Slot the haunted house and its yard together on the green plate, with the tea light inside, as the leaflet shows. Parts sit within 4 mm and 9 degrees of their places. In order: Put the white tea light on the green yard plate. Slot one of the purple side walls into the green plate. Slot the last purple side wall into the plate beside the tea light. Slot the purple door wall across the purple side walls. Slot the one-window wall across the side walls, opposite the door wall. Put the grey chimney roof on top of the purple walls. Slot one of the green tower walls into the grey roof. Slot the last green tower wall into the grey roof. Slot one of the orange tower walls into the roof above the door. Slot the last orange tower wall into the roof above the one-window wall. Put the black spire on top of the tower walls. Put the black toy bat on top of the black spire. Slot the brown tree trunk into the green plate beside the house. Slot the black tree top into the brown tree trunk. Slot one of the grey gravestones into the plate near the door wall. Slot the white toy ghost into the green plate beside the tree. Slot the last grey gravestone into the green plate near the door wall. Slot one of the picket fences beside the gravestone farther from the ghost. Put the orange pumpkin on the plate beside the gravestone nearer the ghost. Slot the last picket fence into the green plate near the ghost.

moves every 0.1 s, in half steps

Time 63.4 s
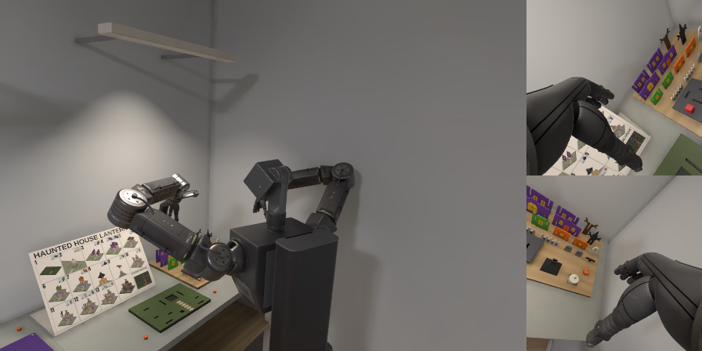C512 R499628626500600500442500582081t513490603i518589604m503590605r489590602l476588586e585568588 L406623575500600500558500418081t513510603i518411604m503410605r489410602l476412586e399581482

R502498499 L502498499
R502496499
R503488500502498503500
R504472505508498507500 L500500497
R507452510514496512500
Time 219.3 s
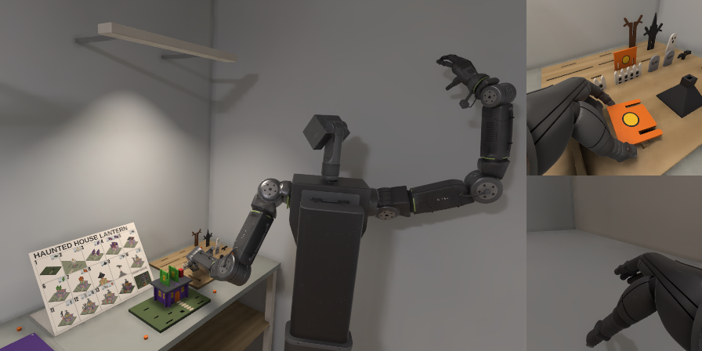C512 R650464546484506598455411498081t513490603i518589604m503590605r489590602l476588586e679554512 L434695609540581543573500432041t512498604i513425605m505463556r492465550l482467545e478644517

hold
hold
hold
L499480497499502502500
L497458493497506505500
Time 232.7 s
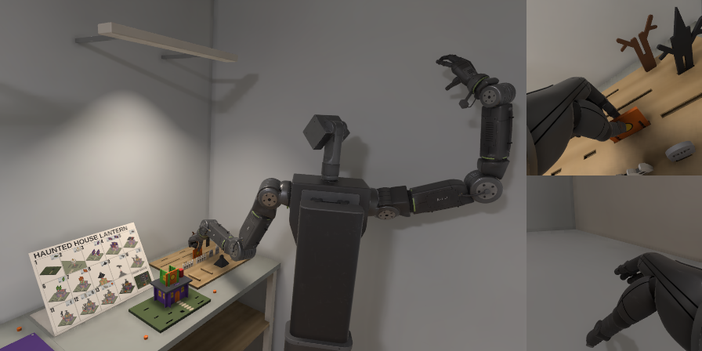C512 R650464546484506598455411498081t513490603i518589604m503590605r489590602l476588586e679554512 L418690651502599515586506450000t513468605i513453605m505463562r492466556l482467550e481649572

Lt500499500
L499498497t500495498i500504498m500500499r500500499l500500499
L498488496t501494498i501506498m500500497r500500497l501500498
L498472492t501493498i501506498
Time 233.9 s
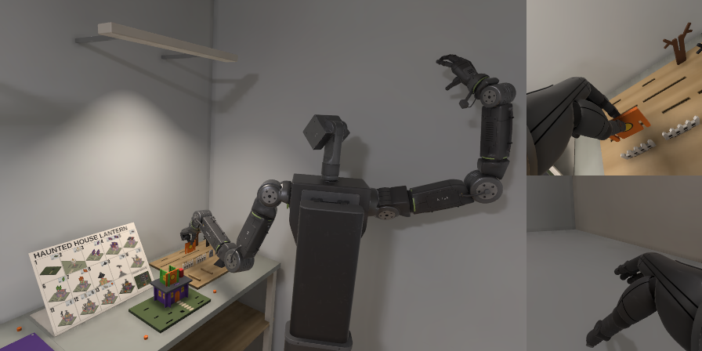C512 R650464546484506598455411498081t513490603i518589604m503590605r489590602l476588586e679554512 L414668622502599516586506449000t513466605i514454605m505463556r492465550l482466546e480653552

L481444368e475484384
L479446367500502500500e463466359
L480448365e455446342
L480450365500502500500e459428335
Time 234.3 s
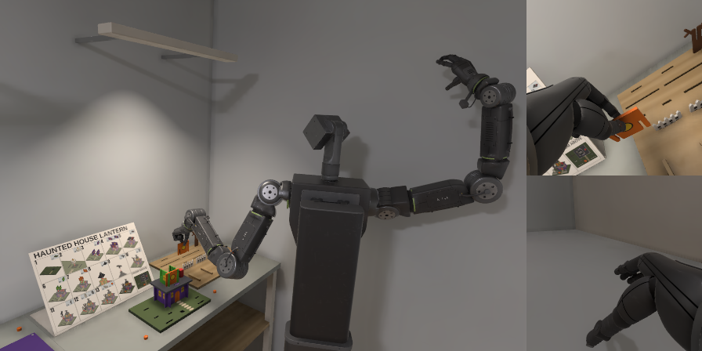C512 R650464546484506598455411498081t513490603i518589604m503590605r489590602l476588586e679554512 L411659600502599516585507448000t513466605i514454605m505463556r492465550l482466546e475648531

L480454365500502500500e471410336
L482456367e492410351
L482460367500502500500e515424378
L482464367
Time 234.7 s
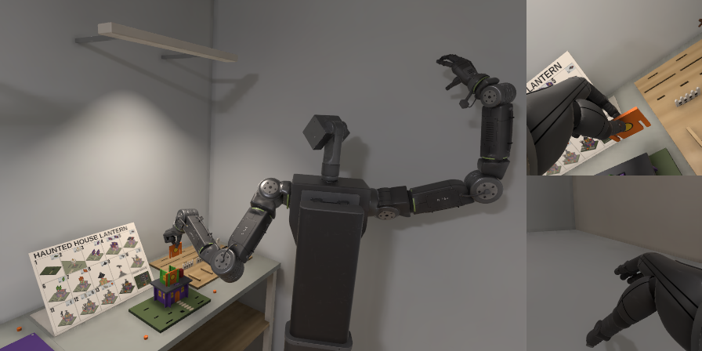C512 R650464545484506598455411498081t513490603i518589604m503590605r489590602l476588586e679554511 L408653580502599516585507448000t513466605i514454605m505463556r492465550l482466546e473635506

L480474373
L481486385500502500500
L487502410
L490518441
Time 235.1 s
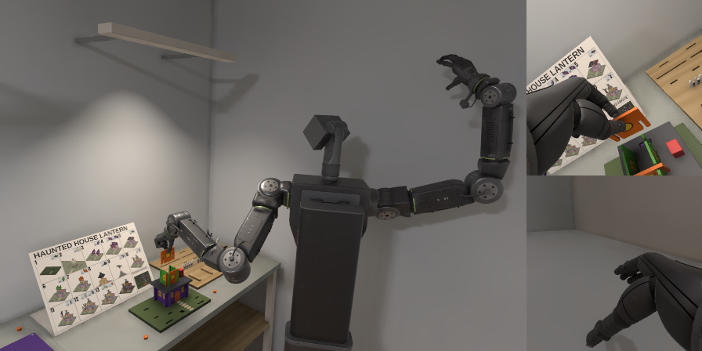C512 R651464545484506598455411498081t513490603i518589604m503590605r489590602l476588586e679554511 L405650560502599517584507447000t513466605i514454605m505463556r492465550l482466546e479628495

L495522468
L498518489
hold
hold
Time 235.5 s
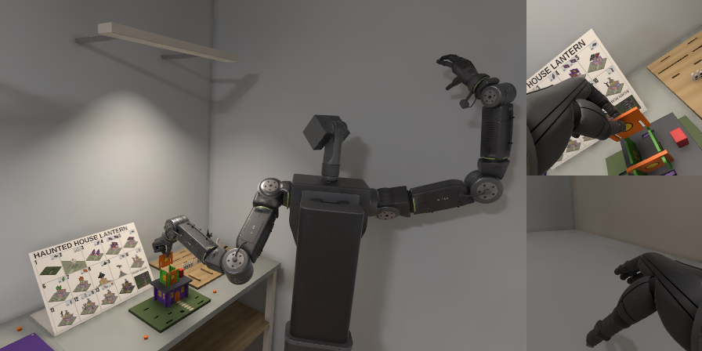C512 R650464545484506598455411498081t513490603i518589604m503590605r489590602l476588586e679554511 L405653556502599517584507447000t513466605i514454605m505463556r492465550l482466546e482628494

hold
hold
L501504503499496502500
L502510504
L502518504497496501500
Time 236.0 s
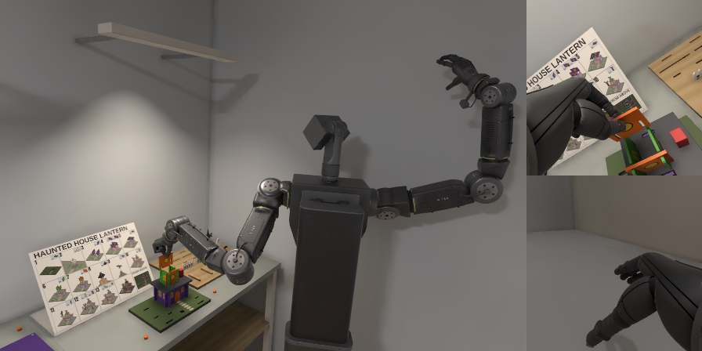C512 R650464545484506598455411498081t513490603i518589604m503590605r489590602l476588586e679554511 L405654556501599516585508448000t513466605i514454605m505463556r492465550l482466546e482629494

L502524504
L502530501
L500532500t502494498l500500499
L499530502
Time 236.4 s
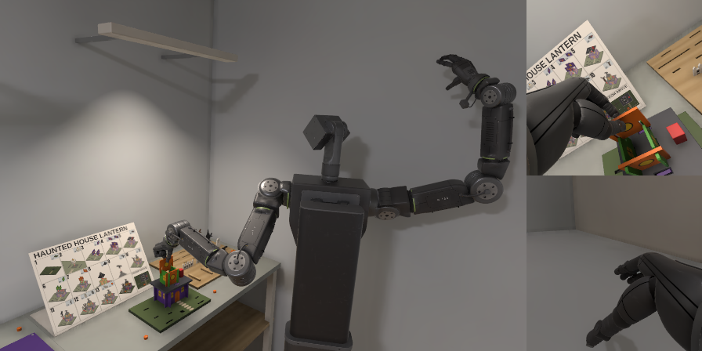C512 R650464545484506598455411498081t513490603i518589604m503590605r489590602l476588586e679554511 L405659556501599516585507448000t513466605i514454605m505463556r492465550l482466545e484631495

L499528502
L501528503
L499524502
L499516502
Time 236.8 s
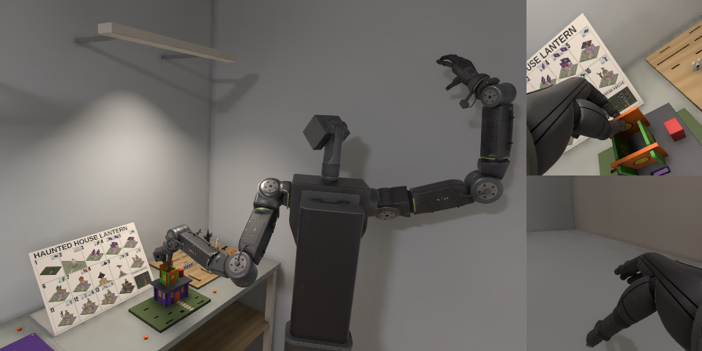C512 R650464545484506598455411498081t513490603i518589604m503590605r489590602l476588586e679554511 L405663556501599516585507449000t513466605i514454605m505463556r492465550l482466545e485632496

hold
hold
hold
hold
L501512503
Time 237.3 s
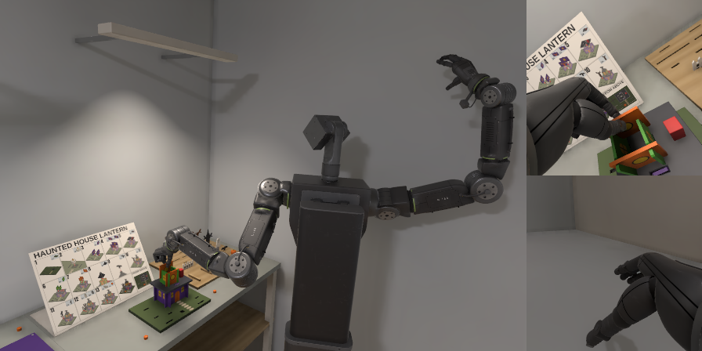C512 R650464545484506598455411498081t513490603i518589604m503590605r489590602l476588586e679554511 L405664556501599516585507448000t513466605i514454605m505463556r492465550l482466545e485632496

L500522500503502499500
L500528500503504499500
L500526500t501496499i500505499
L500518500t500499500i500502500
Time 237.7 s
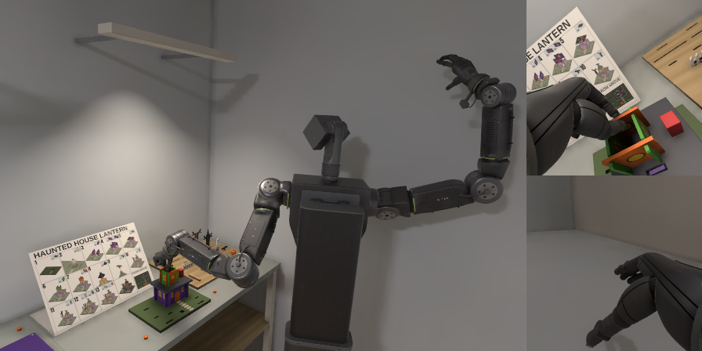C512 R650464545484506598455411498081t513490603i518589604m503590605r489590602l476588586e679554511 L405668556502599517585508447000t513466605i514453606m505463556r492465550l482466545e486633496

Lt500501500i500499500
L499502502t500501500
Lt500502500i500498500
L499498502t500503500i500497500
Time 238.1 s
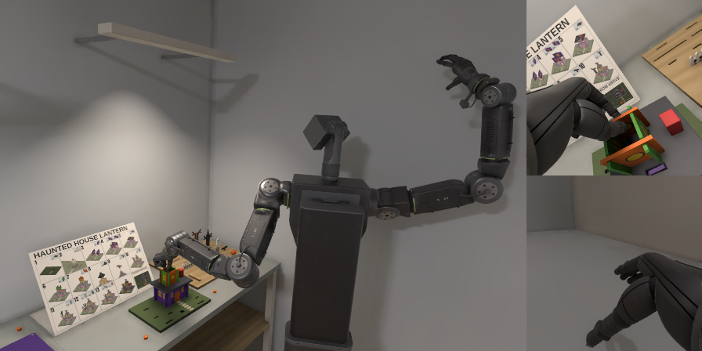C512 R651464545484506598455411498081t513490603i518589604m503590605r489590602l476588586e679554511 L405668556502599517584508447000t513468605i514452606m505463556r492465550l482466545e486634497

Lt500506500i499495500m500500501r500500501l500500501
L499496502m500499503r500500502l500501502
L499492502r500500503
L501478503m500499503r500500503l501501502
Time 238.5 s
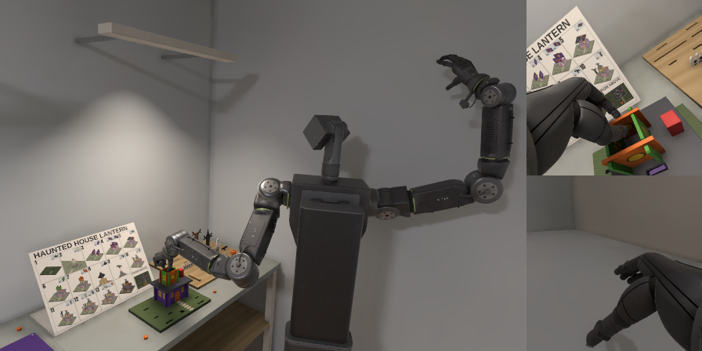C512 R650464545484506598455411498081t513490603i518589604m503590605r489590602l476588586e679554511 L405667556502599517584508447006t513474605i513447606m505462558r492465552l482467547e486633496

L501466506t500501500m500500502l501501502
L510460518501500498500t500504500i500496500m500500502r500500502l500500501
L520464535l500500502
L535474561502500497500m500500502r500500502
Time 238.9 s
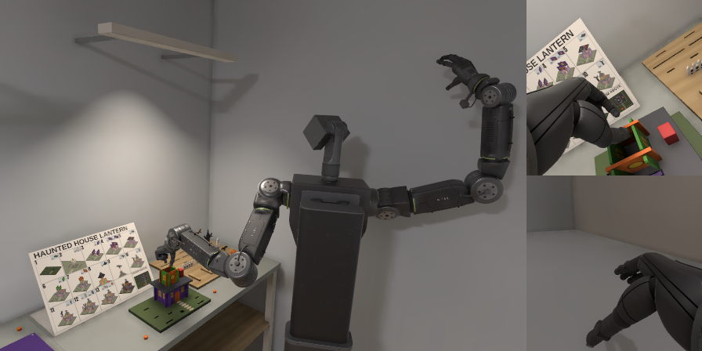C512 R650464545484506598455411498081t513490603i518589604m503590605r489590602l476588586e679554511 L407661559502598517585507447011t513477605i513444606m505462560r492465554l482468549e485632496

L548486584502500497500
L559496603503500495500r500501501
L564506611503500495500m500501501e492530538
L566512615503500495500e476512525
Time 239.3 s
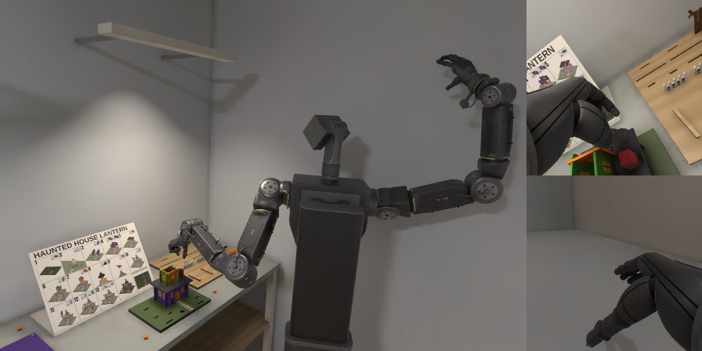C512 R651464545484506598455411498081t513490603i518589604m503590605r489590602l476588586e679554511 L417661576505598519585506447012t513478605i513443606m505463562r492466555l482468549e484637501

L569516614505500496500e466502523
L569520614505500496500e459500526
L567524613506500494500e467516543
L567528613
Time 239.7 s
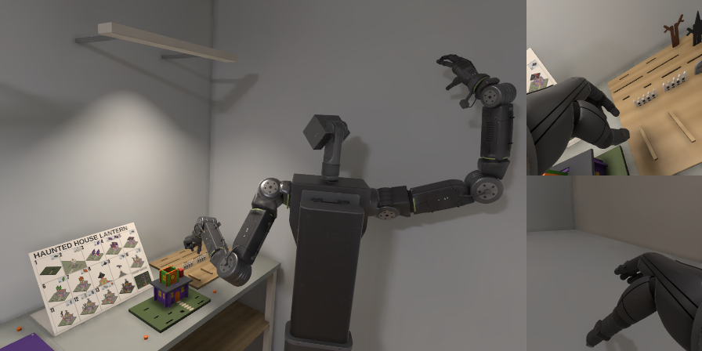C512 R650464545484506598455411498081t513490603i518589604m503590605r489590602l476588586e679554512 L429665595507598521585505448012t513478605i513443606m505463562r492466555l482468549e478638506

L567530613505500496500
L566532612505500496500
L567536610505500496500
L565540609503500495500
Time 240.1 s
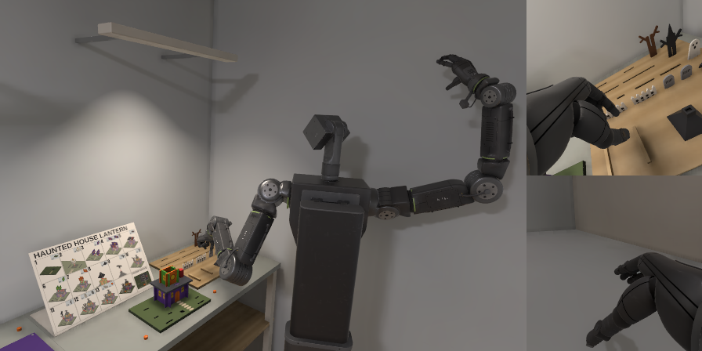C512 R651464546484506598455411498081t513490603i518589604m503590605r489590602l476588586e679554512 L440670614509597523585505448012t513478605i513443606m505463562r492466555l482468549e479646519

L564544606503500495500
L559548600505502496500
L554552590505502496500
L540550567e522518550
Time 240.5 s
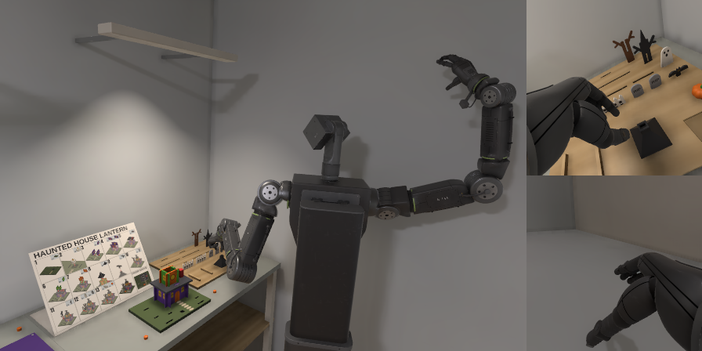C512 R651464546484506598455411498081t513490603i518589604m503590605r489590602l476588586e679554512 L450679630511596525585504448012t513478605i513443606m505463562r492466555l482468549e483652534

L527544544e515512531
L515530521e509506515
hold
hold
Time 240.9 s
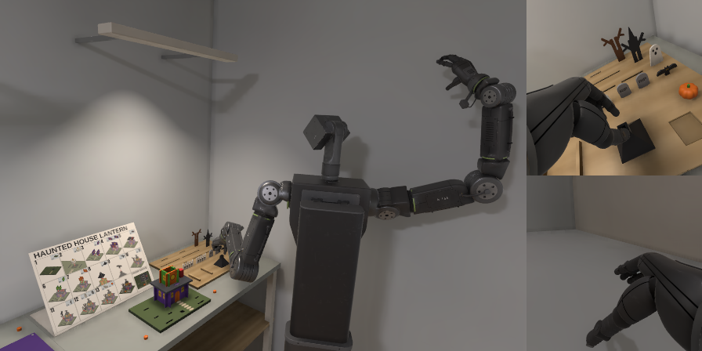C512 R651464546484506598455411498081t513490603i518589604m503590605r489590602l476588586e679554511 L453683634512596526585504448012t513478605i513443606m505463562r492466555l482468549e485654538

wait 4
L498500499
L497500498
hold
hold
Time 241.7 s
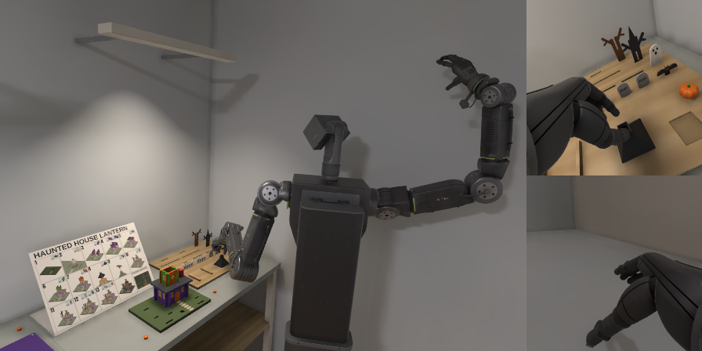C512 R651464546484506598455411498081t513490603i518589604m503590605r489590602l476588586e679554511 L453683634512596526585504448012t513478605i513443606m505463562r492466555l482468549e485654538

hold
L498506499
L499512497501498498500
L501520498
L500524500t500496500i500504500
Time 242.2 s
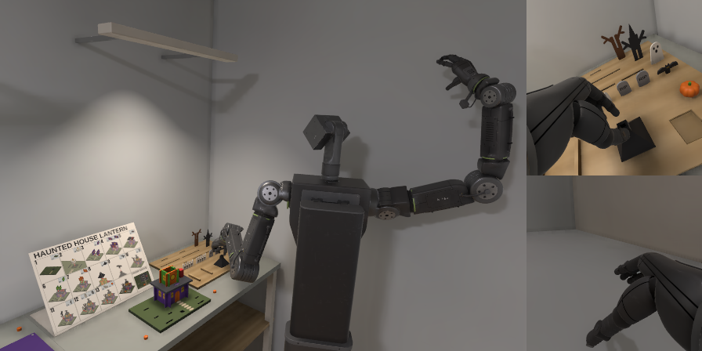C512 R651464546484506598455411498081t513490603i518589604m503590605r489590602l476588586e679554511 L453685634512596526586503448012t513478605i513443606m505463562r492466555l482468549e486654537

L500520500t500494500i500506500
L498516499i500506500
Lt499494500i500507500
L498506499t500497499i500504499
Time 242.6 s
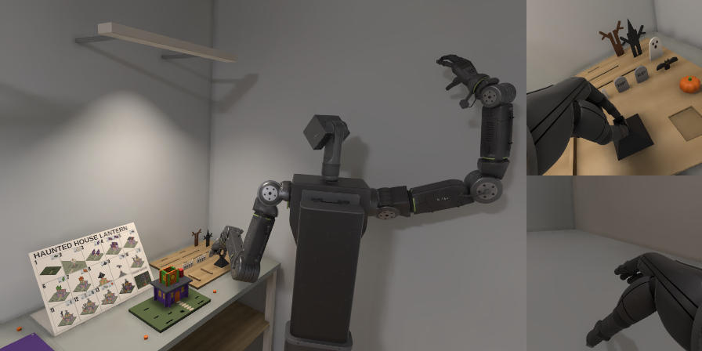C512 R651464546484506598455411498081t513490603i518589604m503590605r489590602l476588586e679554511 L453688634512596526586503448004t513473605i513448606m505463562r492466555l482468549e487654537

Lt500494498i501507498m500500498r500500498l500499499
Li501507497m500500497l500499498
L499500502t501491498i502509498r500500497
L497494501i501508498m500500497l501500498
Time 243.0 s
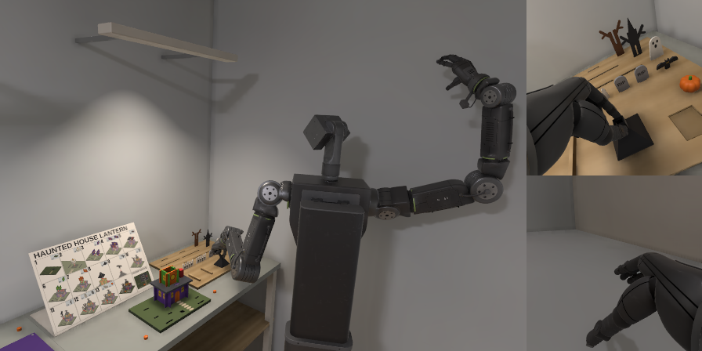C512 R651464546484506598455411498081t513490603i518589604m503590605r489590602l476588586e679554511 L453688634512596526586503448003t513472605i513450606m505463560r492466554l482467548e487654537

L497480498m500500497r500500498l500500498
L494462491
L484446470500502500500
L470436447m500500498r499499498l500499499
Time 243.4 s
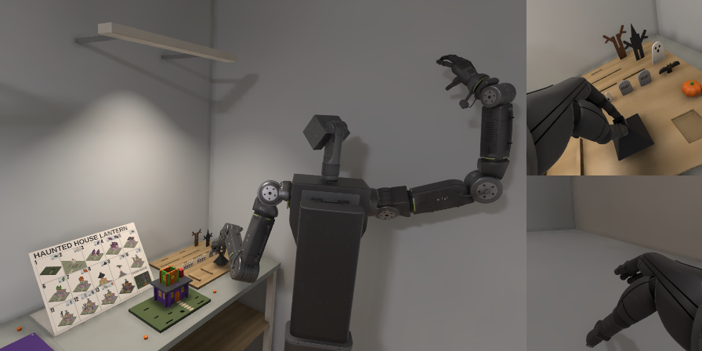C512 R651464546484506598455411498081t513490603i518589604m503590605r489590602l476588586e679554511 L452684633512596526586503448003t513472605i513450606m506463557r492466551l482467546e486654536

L457430422
L450430408
L445432397500502500500e467456412
L443436394e469450408
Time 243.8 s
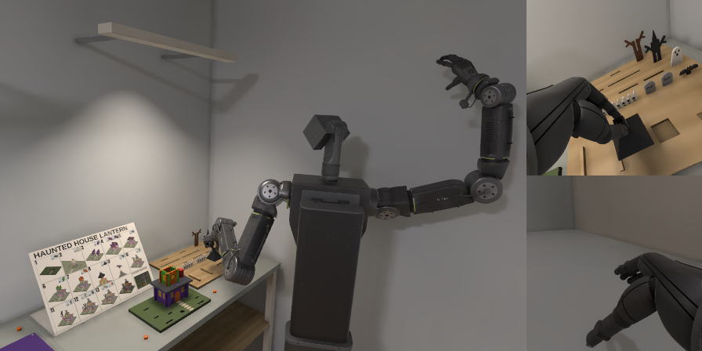C512 R651464546484506598455411498081t513490603i518589604m503590605r489590602l476588586e679554512 L444672618512596526585503448003t513472605i513450606m506463556r491466550l482466545e480649524

L441440393499502502500e476446405
L439444391
L439446391
L439448389500502500500
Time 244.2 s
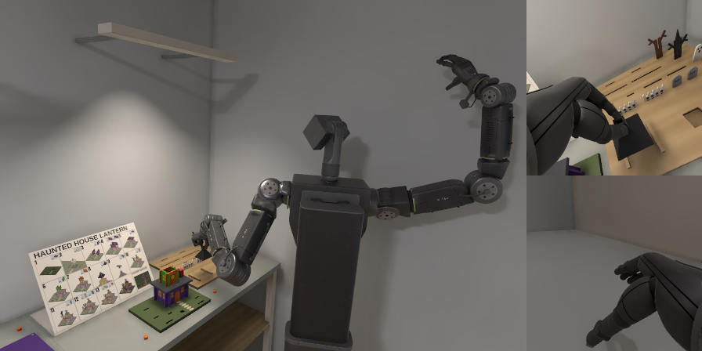C512 R650464546484506598455411498081t513490603i518589604m503590605r489590602l476588586e679554511 L434662599512596526585504447003t513472605i513450606m506463556r491466550l482466545e477639508

L439450389
L437452388
L437456385
L437460385499502502500e524458451
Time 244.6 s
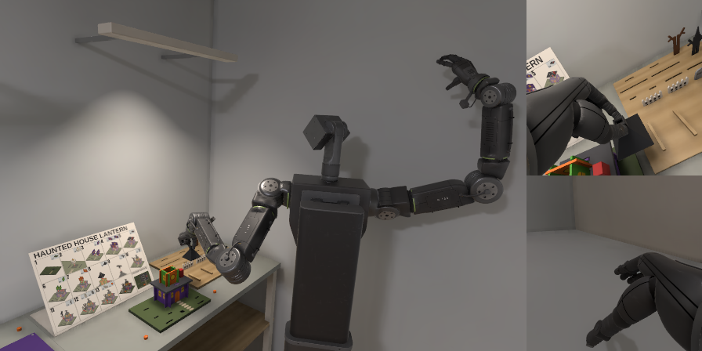C512 R650464545484506598455411498081t513490603i518589604m503590605r489590602l476588586e679554511 L424654580513596526584504446003t513472605i513450606m506463556r491466550l482466545e478628495

L437464385e529484474
L437470388e528498487
L445484397e519496489
L451496413
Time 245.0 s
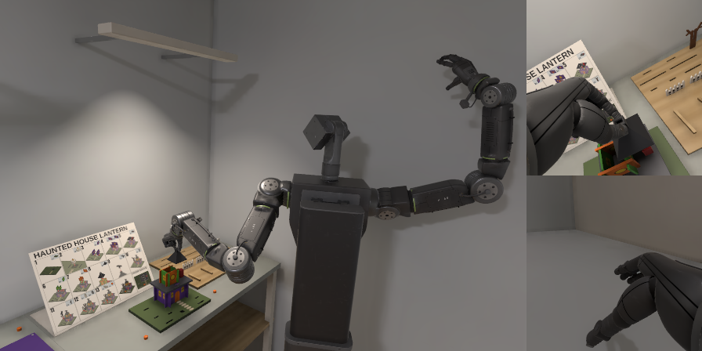C512 R651464545484506598455411498081t513490603i518589604m503590605r489590602l476588586e679554512 L413648561512596526583504445003t513472605i513450606m506463556r491466550l482466545e483626491

L467512438
L479522463
L491520485
L497512498
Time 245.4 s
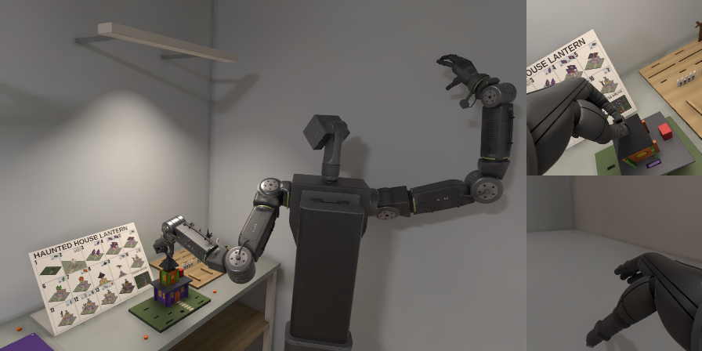C512 R650464545484506598455411498081t513490603i518589604m503590605r489590602l476588586e679554511 L409650553512596526583504445003t513472605i513450606m506463556r491466550l482466545e484625490

hold
hold
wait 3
L499500504
L501500506
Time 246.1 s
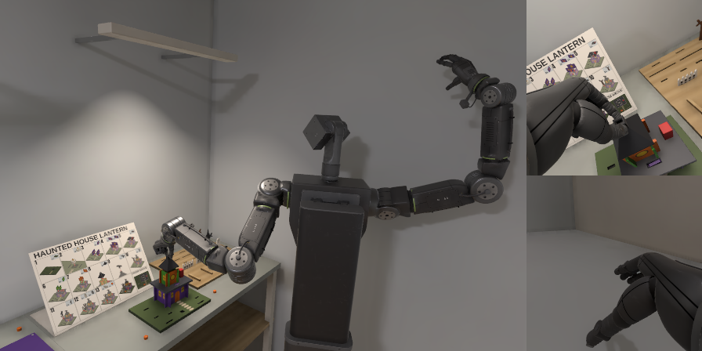C512 R650464545484506598455411498081t513490603i518589604m503590605r489590602l476588586e679554511 L409651553512596526584504445003t513472605i513450606m506463556r491466550l482466545e484625490

L501500506500502500500
hold
hold
hold
L499504502
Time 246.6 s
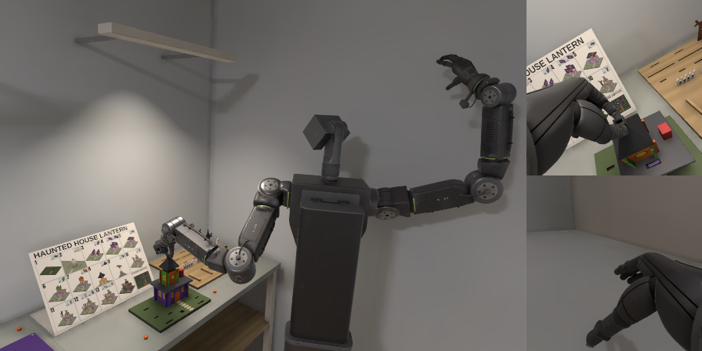C512 R650464545484506598455411498081t513490603i518589604m503590605r489590602l476588586e679554511 L409651553512596526583504444003t513472605i513450606m506463556r491466550l482466545e484625490

L499510502503502499500
L499514502
L499516502
L499516502
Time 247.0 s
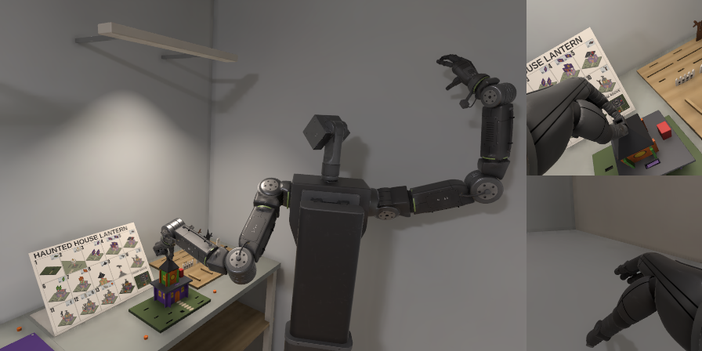C512 R650464545484506598455411498081t513490603i518589604m503590605r489590602l476588586e679554511 L409653553513596527583505444003t513472605i513450606m506463556r491466550l482466545e485626491

L499514502
L499510502
hold
hold
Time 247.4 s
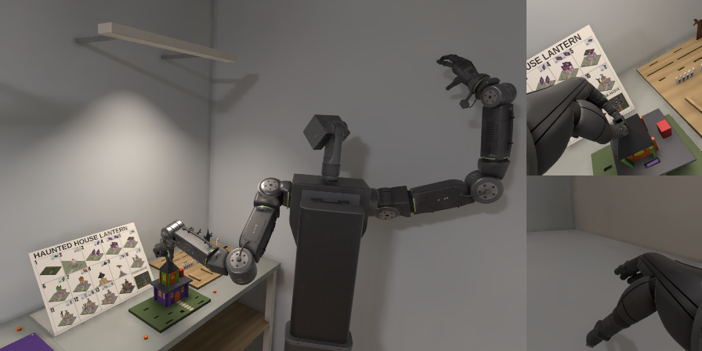C512 R651464545484506598455411498081t513490603i518589604m503590605r489590602l476588586e679554512 L409655553513596527583505444003t513472605i513450606m506463556r491466550l482466545e485627491

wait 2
Lt501496499i501504499
Lt500499500i500499500
Lt500501500
Lt500502500i500499500
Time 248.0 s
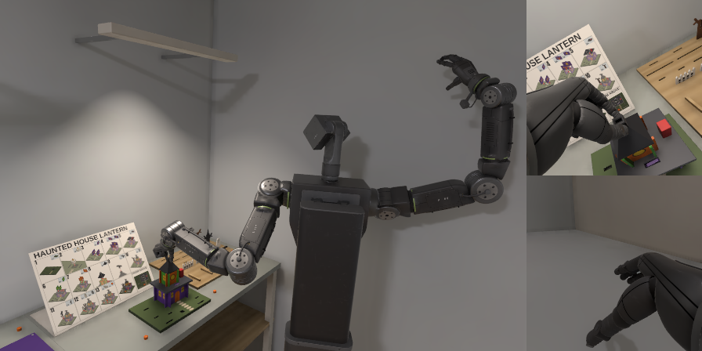C512 R651464545484506598455411498081t513490603i518589604m503590605r489590602l476588586e679554512 L409655553513596527583505444005t513473605i513448606m506463556r491466550l482466545e485627491

Lt500502500i500498500
Lt500503500i499497500
Lt500506499i499494499m500500502r500500502l500500501
Lt500504499i500496499m500500504r500500503l501501502
Lm500500504l501501503
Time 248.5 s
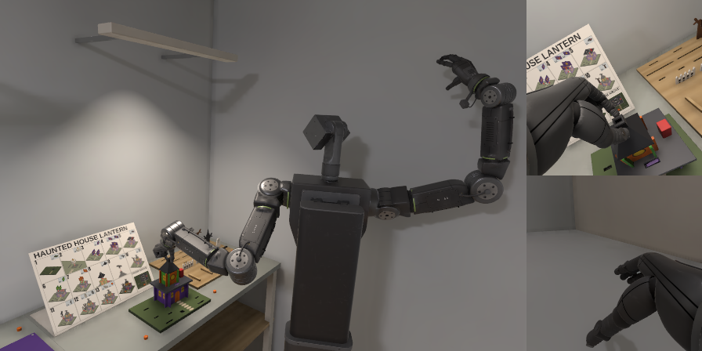C512 R650464545484506598455411498081t513490603i518589604m503590605r489590602l476588586e679554511 L409655553513596527583505444012t513478605i512444606m506463557r491466551l482466546e485627491

Lm500500504r500500503l500501503
Lm500501503l500501502
L499498502m500500502r500500502
L499496502m500500502l501500501
L499492502
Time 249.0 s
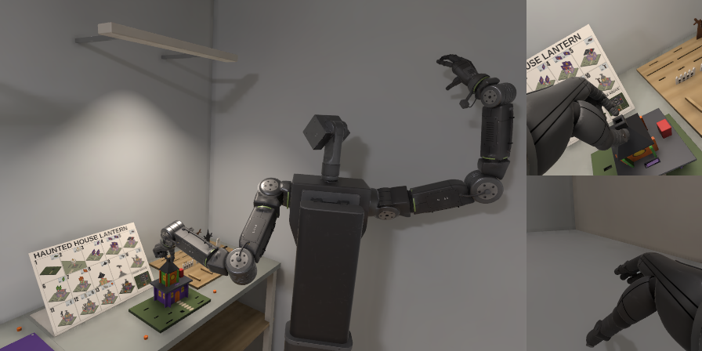C512 R650464545484506598455411498081t513490603i518589604m503590605r489590602l476588586e679554511 L409655553513596527583505444013t513478604i513443605m506464562r491466555l482467549e485627491

L501484506i500501500
L502470508
L507460526t500496500i500505500
L515460550t500496499i500504499m500500499
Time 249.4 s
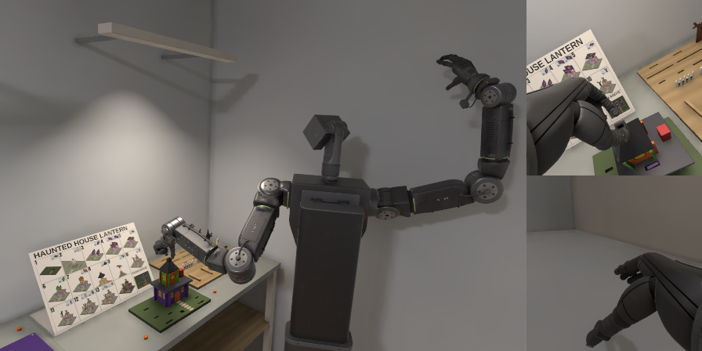C512 R650464545484506598455411498081t513490603i518589604m503590605r489590602l476588586e679554512 L409651554513596527583505444012t513478604i513444605m506464563r491466555l482467550e484626491

L527468580500498500500t500499500i500501500m499500500
L537482605t499500500i500501500
L541496620500496500500t500496499i500505499m500500499r500500499l500500499
L543510628t500498500i500501500m501500500r500501501l500500501
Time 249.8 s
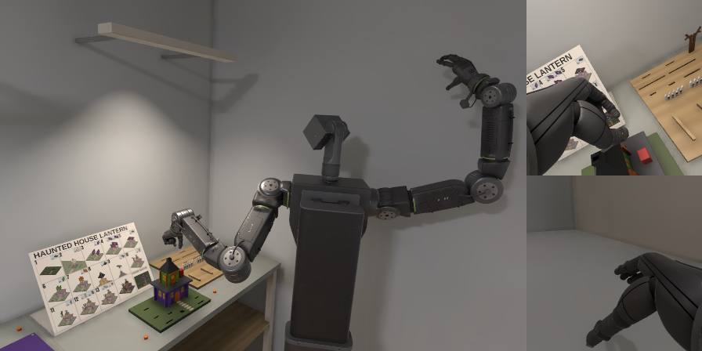C512 R651464545484506598455411498081t513490603i518589604m503590605r489590602l476588586e679554511 L414647567512596526583505445009t513476604i513446605m505464562r491466555l482467550e479627494

L544518631t500497499i500503499m500500499r500501500l500501500
L544524631500498500500t500501501i500498501m500500501r500500501l500500501
L545528629t500500501i500501500e451524564
L545532629500498500500t500497499i500504499m500500498r500499498l500499498e451520568
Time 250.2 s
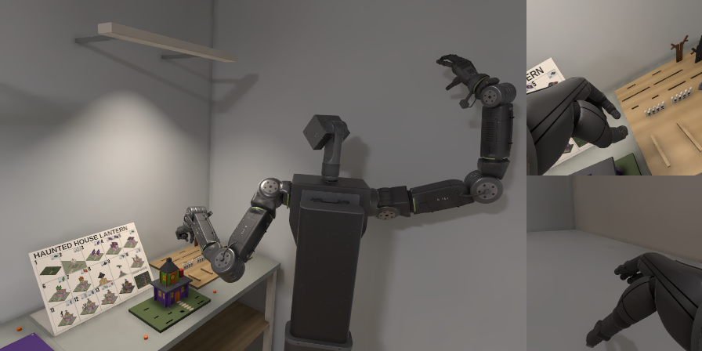C512 R650464545484506598455411498081t513490603i518589604m503590605r489590602l476588586e679554511 L422651591512596526584504446006t513474604i513448605m505464562r492466555l482467550e472634505

L544534627t500500501i500499500m499500500r501500500l501500500e444510568
L542536625500498500500t500501500r500500501e445510577
L542540625500498500500m500500501r500500501l500500501e454516585
L542542625t500501500e468524596
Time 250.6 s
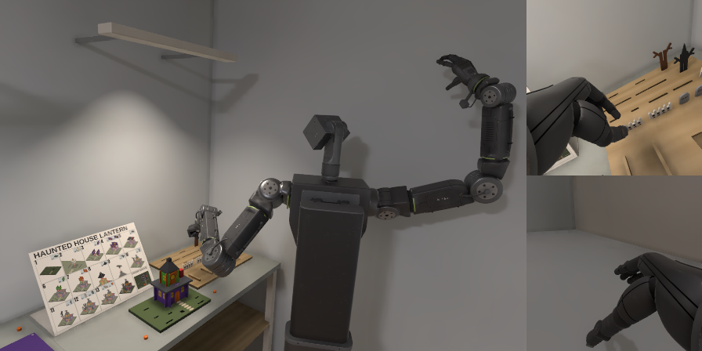C512 R650464545484506598455411498081t513490603i518589604m503590605r489590602l476588586e679554511 L429657612512596526585504447006t513474604i513448605m505464562r492466556l483467550e463636518

L544544624500498500500e482530605
L542546623e492532607
L542548623500498500500e502530611
L542550623e511528612
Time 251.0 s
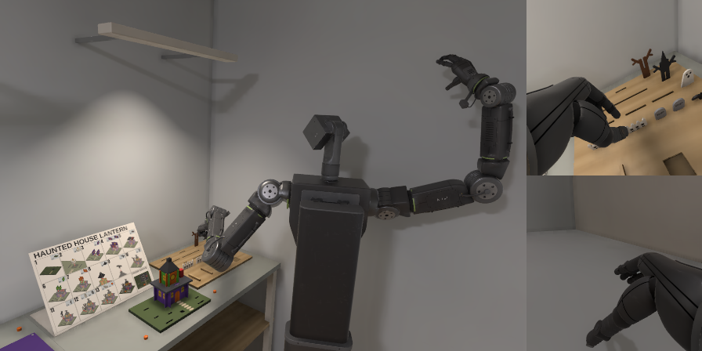C512 R650464546484506598455411498081t513490603i518589604m503590605r489590602l476588586e679554511 L436665633512596526585504448006t513474604i513448605m505463562r492466555l482467550e461641536

L543552621500498500500e520524613
L543554621e528520611
L542556618502498501500e535516611
L541560617500498500500
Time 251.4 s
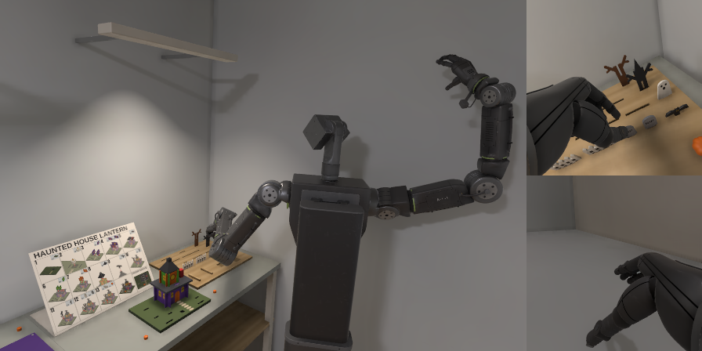C512 R650464546484506598455411498081t513490603i518589604m503590605r489590602l476588586e679554512 L442673651511596526586504449006t513474604i513448605m505463562r492466555l482467550e464644555

L541564613
L537566605501498498500
L533562586
L525556561
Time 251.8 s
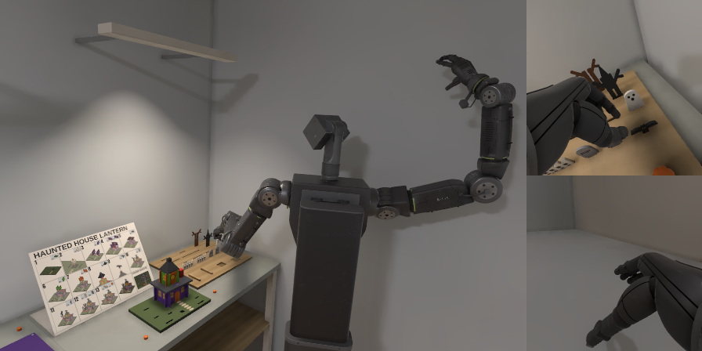C512 R651464546484506598455411498081t513490603i518589604m503590605r489590602l476588586e679554512 L449684672511596526587504451006t513474604i513448605m505463562r492466555l482467550e472645573

L518542535
L509526515
hold
L501504498500500500500
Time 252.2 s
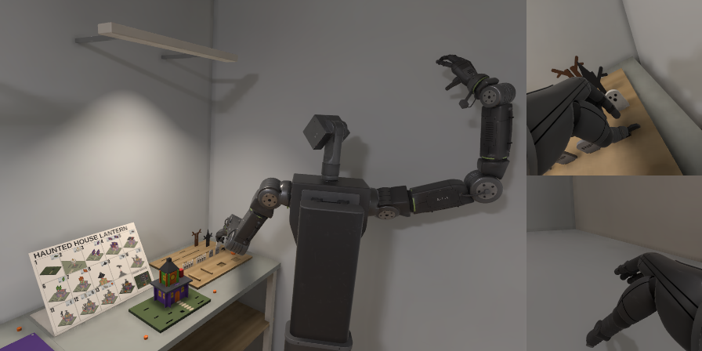C512 R651464546484506598455411498081t513490603i518589604m503590605r489590602l476588586e679554512 L451690676511596526587504451006t513474604i513448605m505463562r492466555l482467550e476645578

hold
L498500499
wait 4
L498498496
L499498494
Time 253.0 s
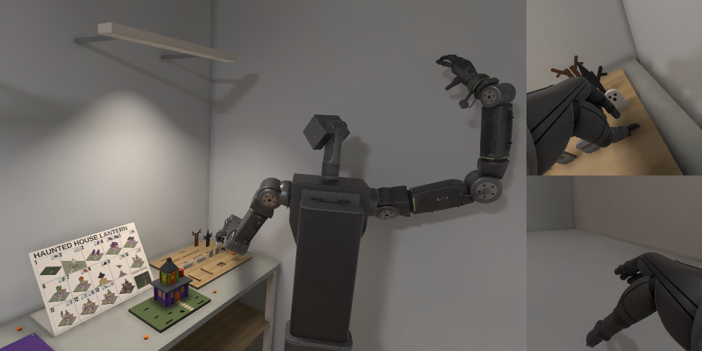C512 R651464546484506598455411498081t513490603i518589604m503590605r489590602l476588586e679554512 L451690676511596526587504451006t513474604i513448605m505463562r492466555l482467550e476645578

hold
hold
hold
L499508497
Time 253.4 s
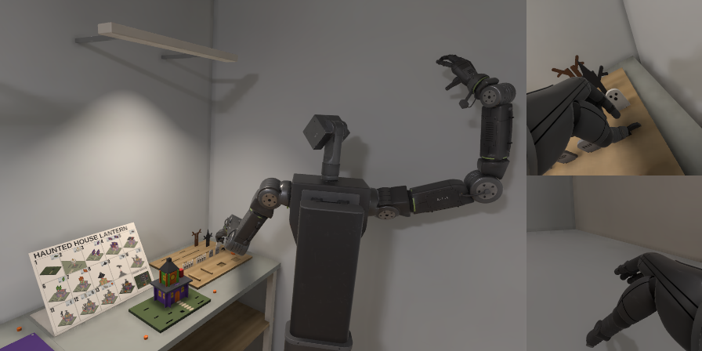C512 R651464546484506598455411498081t513490603i518589604m503590605r489590602l476588586e679554512 L451690676511596526587504451006t513474604i513448605m505463562r492466555l482467550e476645577

L499516497
L499526497
L498530499t500497500i500501500
L498528499t500495500i500504500
